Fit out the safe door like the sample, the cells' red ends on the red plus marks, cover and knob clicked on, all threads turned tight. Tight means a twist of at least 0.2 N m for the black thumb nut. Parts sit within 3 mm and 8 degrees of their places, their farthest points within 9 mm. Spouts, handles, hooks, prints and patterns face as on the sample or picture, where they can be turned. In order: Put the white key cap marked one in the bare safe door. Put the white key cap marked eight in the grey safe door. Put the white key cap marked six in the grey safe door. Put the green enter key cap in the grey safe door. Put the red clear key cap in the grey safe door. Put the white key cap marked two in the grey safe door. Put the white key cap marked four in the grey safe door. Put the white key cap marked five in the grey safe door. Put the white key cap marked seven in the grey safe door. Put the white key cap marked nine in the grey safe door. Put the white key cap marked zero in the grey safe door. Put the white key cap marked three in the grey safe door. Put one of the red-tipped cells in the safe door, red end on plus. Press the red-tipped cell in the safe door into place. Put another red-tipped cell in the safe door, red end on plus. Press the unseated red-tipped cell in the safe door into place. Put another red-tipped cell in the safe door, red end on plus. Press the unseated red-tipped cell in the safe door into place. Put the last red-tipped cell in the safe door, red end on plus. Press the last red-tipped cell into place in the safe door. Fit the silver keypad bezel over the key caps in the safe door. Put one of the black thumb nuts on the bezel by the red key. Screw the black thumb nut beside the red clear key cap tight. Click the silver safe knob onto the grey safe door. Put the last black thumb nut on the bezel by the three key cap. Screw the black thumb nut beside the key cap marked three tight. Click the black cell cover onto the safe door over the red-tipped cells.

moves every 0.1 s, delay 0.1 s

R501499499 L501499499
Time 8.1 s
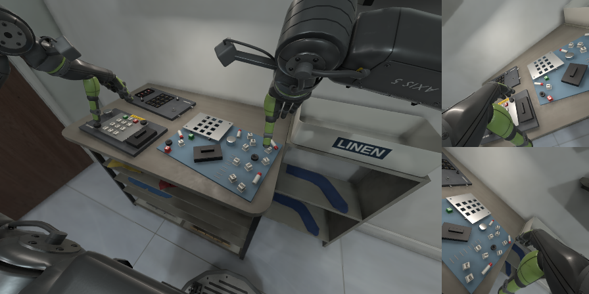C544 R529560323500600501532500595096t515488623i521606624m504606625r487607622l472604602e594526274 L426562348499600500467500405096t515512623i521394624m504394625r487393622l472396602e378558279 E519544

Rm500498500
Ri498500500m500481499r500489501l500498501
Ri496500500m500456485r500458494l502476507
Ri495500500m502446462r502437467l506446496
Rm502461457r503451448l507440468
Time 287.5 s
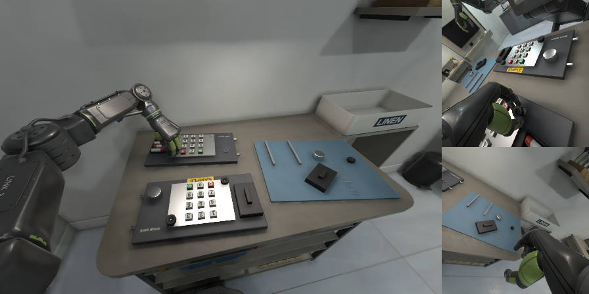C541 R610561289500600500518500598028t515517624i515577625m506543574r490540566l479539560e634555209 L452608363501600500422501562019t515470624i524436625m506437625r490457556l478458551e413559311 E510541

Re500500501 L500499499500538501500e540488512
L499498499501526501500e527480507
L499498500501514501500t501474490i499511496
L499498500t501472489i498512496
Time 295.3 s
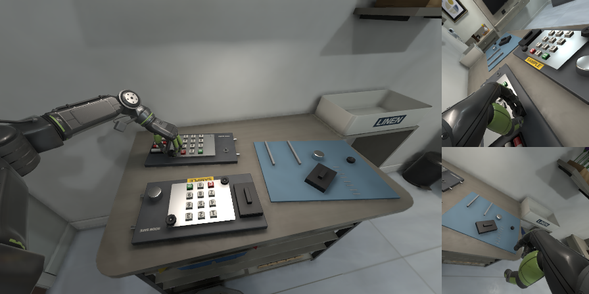C541 R610561289500600500518500598028t515517624i515577625m506543574r490540566l479539560e634555209 L453608363501600499401501516018t515470624i524438625m506437625r489457556l478458551e399555303 E510541

L500500499500554501500e557501529
L499500499500545501500t499463483m499515493
L498499499500532501500
L498499498500517501500t494465483m500512494
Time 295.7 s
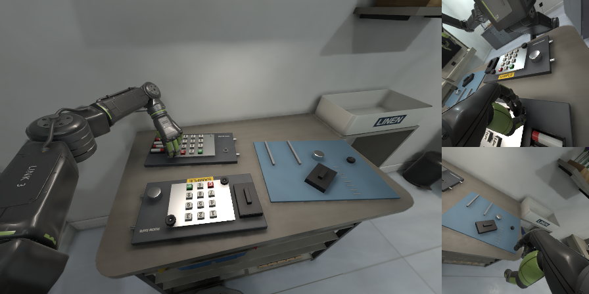C541 R610561289500600500518501598028t515517624i515577625m506543574r490540566l479539560e634555209 L453608363502600499439502579016t522470624i525437625m505440624r489457556l478458551e421556315 E510541

Lt493466484
Lt492466485m501511495
Lt491467485
Lt495478492i497513496m501507497
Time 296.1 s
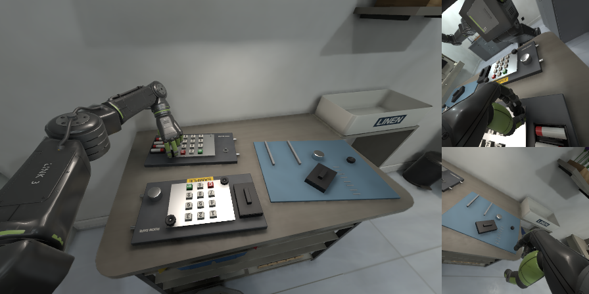C541 R610561289500600500518500598028t515517624i515577625m506543574r490540566l479539560e634555209 L453608363501600499451502587016t522470624i524437625m505440624r489457556l478458551e425556316 E510541

Lt498494498i499503499m500502499
Lt500501500i500498500m500499500
Lt500503500i501496500m500497500
Lt498506500i501494500m500493500r500500501l500500501
Lt495507500i500494500m501490500r500501504l500502504
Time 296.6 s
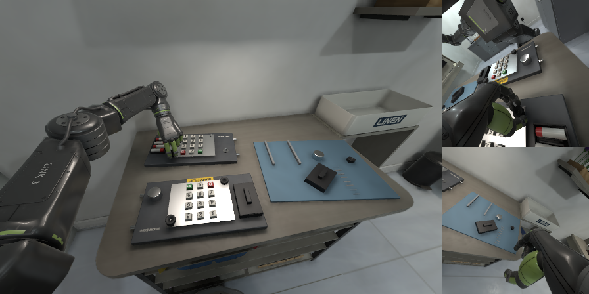C541 R610561289500600500518500598028t515517624i515577625m506543574r490540566l479539560e634555209 L453608362501600499451502587023t523473624i524433625m505437625r489457556l478458551e425556316 E510541

Lt494505500m501493500r501503505l500501503
Lt495501500r500502506l501502505
L499498500r500500504l501500503
L499494500r500500504l500499503
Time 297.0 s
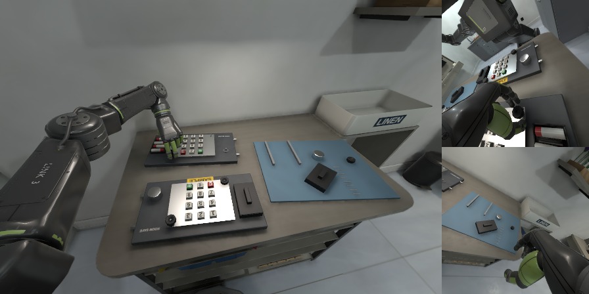C541 R610561289500600500518500598028t515517624i515577625m506543574r490540566l479539560e634555209 L452609363501600499451501587035t516478624i524428625m506429625r490460562l478460556e425556316 E510541

L500488500t499500500r500500502l500500502
L500479500r500500502
L500475500
L500477499500499499500r500500501l501500501e502488501
